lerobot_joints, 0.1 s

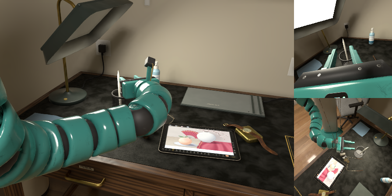R joints 8 3 -25 21 35 -29 96, 552 268 177, 10 99 -11, 100 -10 -1, 40. Torso joints 690. Camera 188 -514 513, 44 79 -42, 88 -48 2
{"j1.pos": 7.7, "j2.pos": 3.4, "j3.pos": -24.7, "j4.pos": 20.7, "j5.pos": 34.7, "j6.pos": -29.1, "j7.pos": 96.0, "grip.pos": 36, "t1.pos": 689.7}

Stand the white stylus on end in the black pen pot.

{"j1.pos": 7.7, "j2.pos": 3.3, "j3.pos": -24.7, "j4.pos": 20.8, "j5.pos": 34.7, "j6.pos": -29.2, "j7.pos": 96.0, "grip.pos": 36, "t1.pos": 689.7}
